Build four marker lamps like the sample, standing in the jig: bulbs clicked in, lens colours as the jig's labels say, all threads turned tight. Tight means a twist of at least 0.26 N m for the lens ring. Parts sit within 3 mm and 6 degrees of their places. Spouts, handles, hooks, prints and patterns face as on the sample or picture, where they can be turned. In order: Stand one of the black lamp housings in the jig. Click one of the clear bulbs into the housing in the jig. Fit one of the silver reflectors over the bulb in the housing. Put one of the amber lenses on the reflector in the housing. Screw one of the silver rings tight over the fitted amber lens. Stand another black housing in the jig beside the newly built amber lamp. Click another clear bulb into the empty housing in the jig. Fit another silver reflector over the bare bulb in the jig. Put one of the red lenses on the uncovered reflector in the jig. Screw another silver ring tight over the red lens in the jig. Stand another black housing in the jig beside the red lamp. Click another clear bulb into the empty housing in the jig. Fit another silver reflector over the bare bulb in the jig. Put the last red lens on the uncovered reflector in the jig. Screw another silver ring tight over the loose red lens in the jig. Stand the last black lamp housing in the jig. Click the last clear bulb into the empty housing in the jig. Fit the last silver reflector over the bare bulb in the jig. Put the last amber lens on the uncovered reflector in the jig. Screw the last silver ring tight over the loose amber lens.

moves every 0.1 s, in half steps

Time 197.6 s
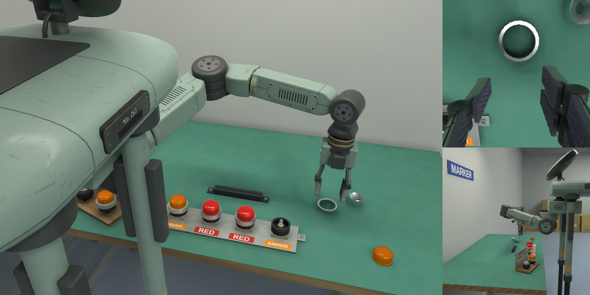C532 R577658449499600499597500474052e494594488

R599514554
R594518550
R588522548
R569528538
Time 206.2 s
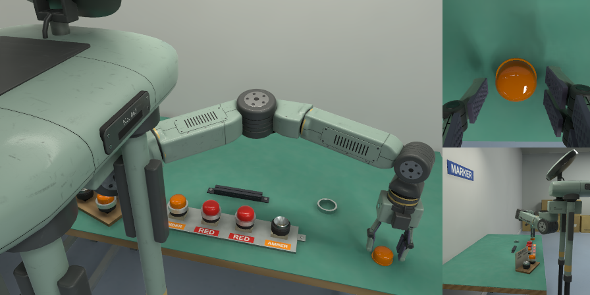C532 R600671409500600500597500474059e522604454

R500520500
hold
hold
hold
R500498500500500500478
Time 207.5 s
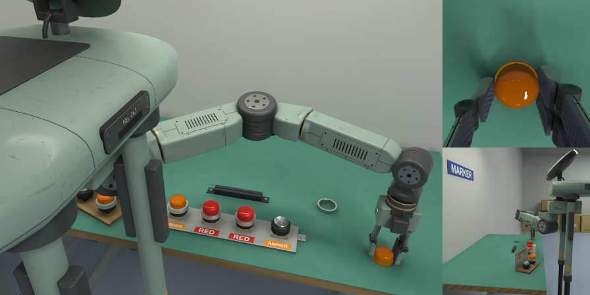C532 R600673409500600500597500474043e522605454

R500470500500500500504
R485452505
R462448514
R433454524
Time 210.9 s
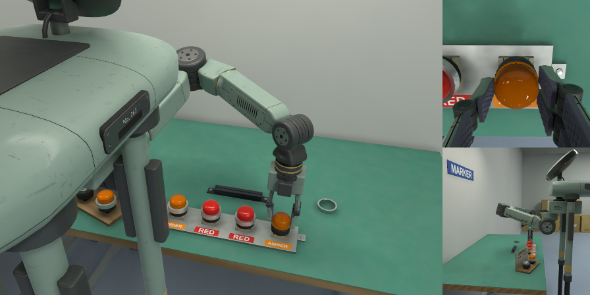C532 R540664429500600500597500474048e480590496

hold
hold
hold
hold
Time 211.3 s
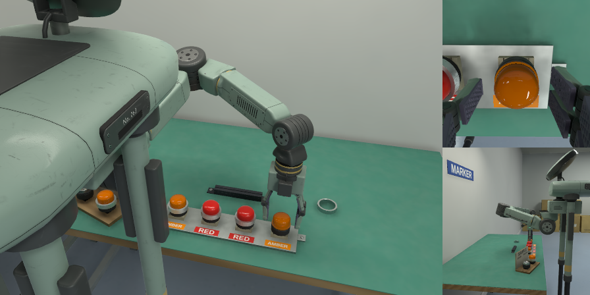C532 R540664429500600500597500474069e480590496

R500492500
R500470500
R511456509500496500500
R539464527500490500500
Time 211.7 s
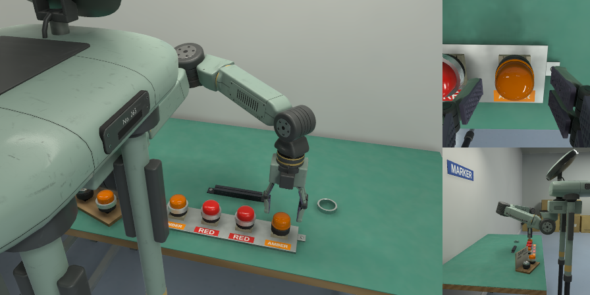C532 R541658431500600500597500476069e479588496

R567486548500482500500
R586504560500478500500
R590514564500476500500
R592518565500476500500
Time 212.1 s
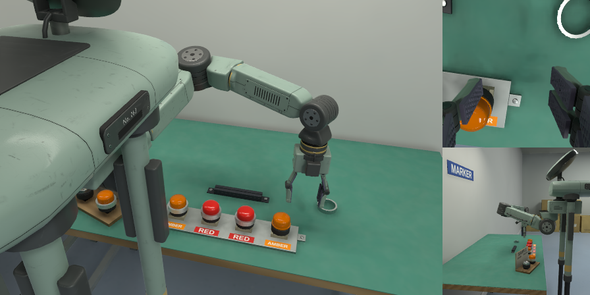C532 R558658443499600500600501491069e483589494

R594522565501476498500
R589528561501476498500
R577534554501478498500
R554540538501486498500
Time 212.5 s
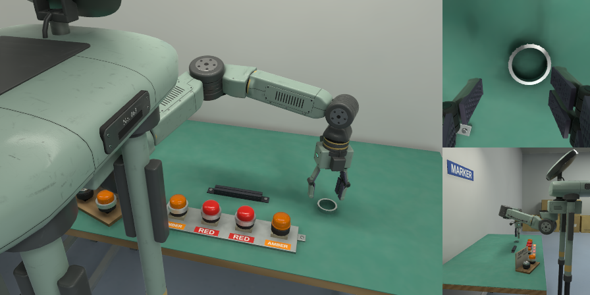C532 R575664455499600499600501507069e492595490

R532538522
R512524507501498498500
hold
R500500500
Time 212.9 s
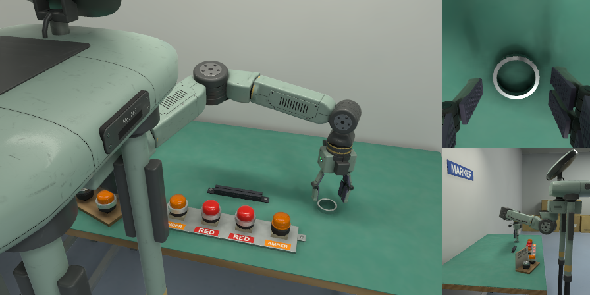C532 R578668456500600500600500508069e494598490

hold
R500506500
R501522498
R499534497
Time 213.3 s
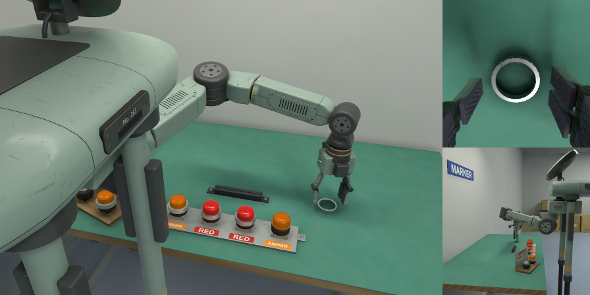C532 R578671456500600500600500508069e494599490

R498534499
R500524500
hold
R500504500
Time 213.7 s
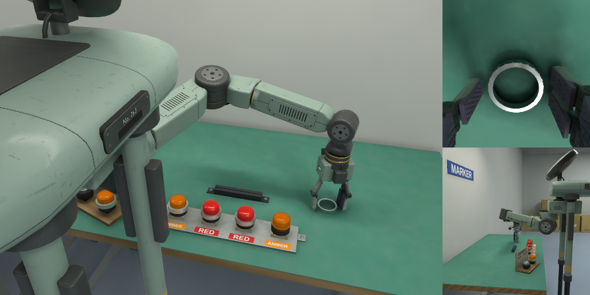C532 R578675456500600500600500508069e495601490

hold
hold
R500500500500500500477
hold
hold
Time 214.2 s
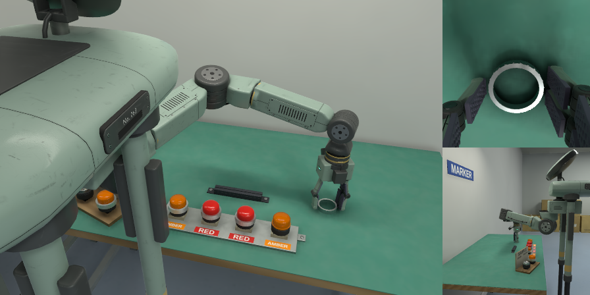C532 R578675456500600500600500508058e495601490

hold
hold
hold
R500500500500500500492
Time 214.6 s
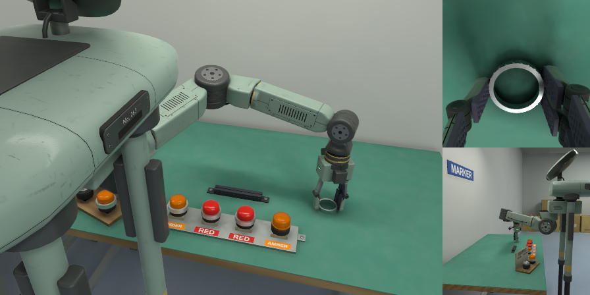C532 R578675456500600500600500508053e495601490

hold
R500492500
R500472500
R493450495500496500500
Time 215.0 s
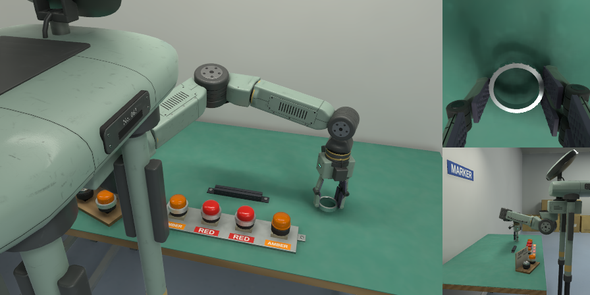C532 R578671456500600500600500509053e494600490

R477434484500490500500
R452434465500484500500e469460511
R428448450500480500500
R412464437499478502500
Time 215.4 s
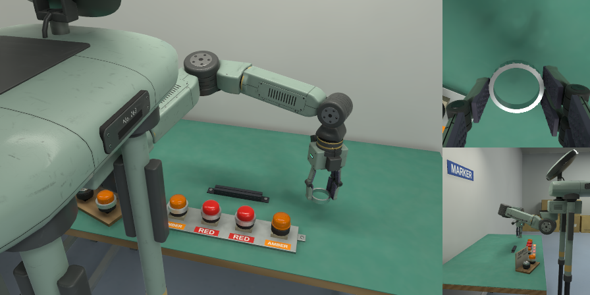C532 R566659448501600500598499520053e489592492

R404476434499478502500
R406482435499478502500
R406486435499478502500
R415494438497480501500
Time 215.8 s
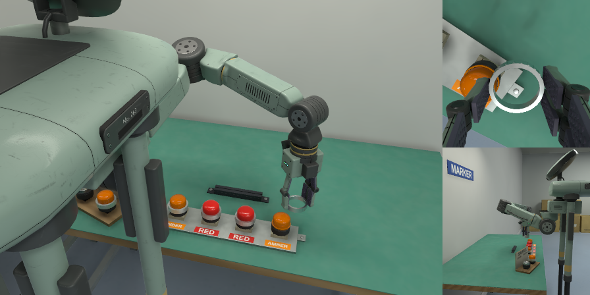C532 R547656435501600501594499535053e480584494

R435508453497488501500
R458516471499492502500
R480512485
hold
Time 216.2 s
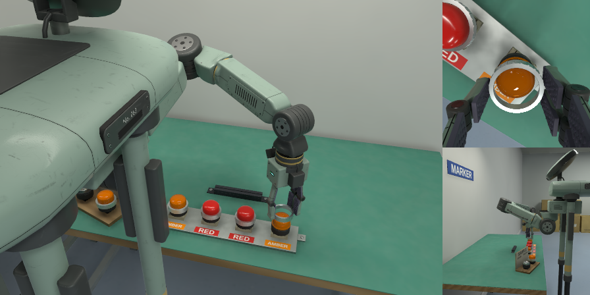C532 R540658430500600500592500540053e478581494

hold
hold
R499510502
R499520502e504518506
R500530500e506522507
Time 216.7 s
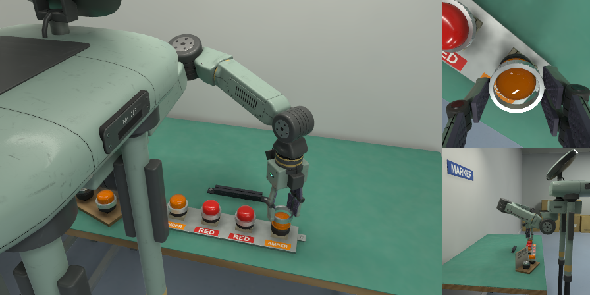C532 R540660430500600500592500540053e478583494

R500534500e507518505
R500532500
R498524499500508500500
R500514500500546500500
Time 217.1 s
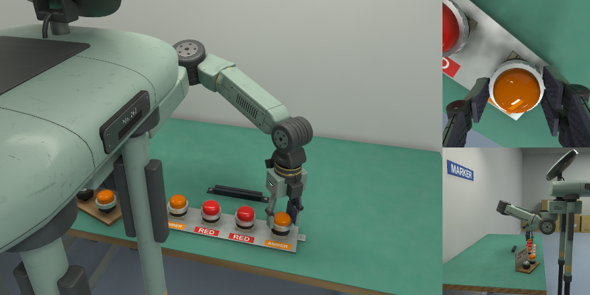C532 R540666430500600500592500538053e480586495

R500504500500590500500
R500504500500612500500
R500504500500620500500
R500504500500620500500
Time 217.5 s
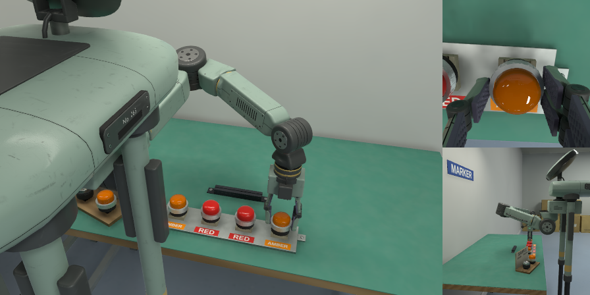C532 R540666430500600500595500469053e480591496

R500504500498618499500
R500504500498618499500
R500504500500618500500e503534508
R500504500500620500500
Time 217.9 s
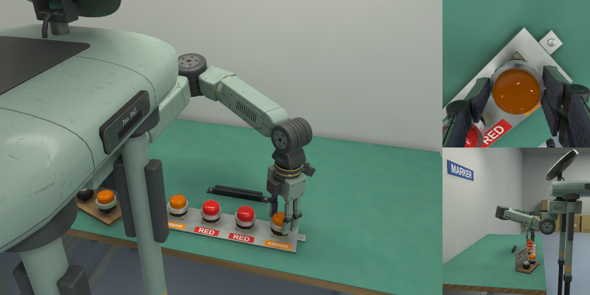C532 R540666430500600500542500409053e481597498

R500504500500620500500
R500504500500620500500
R500504500500618500500
R500504500500620500500
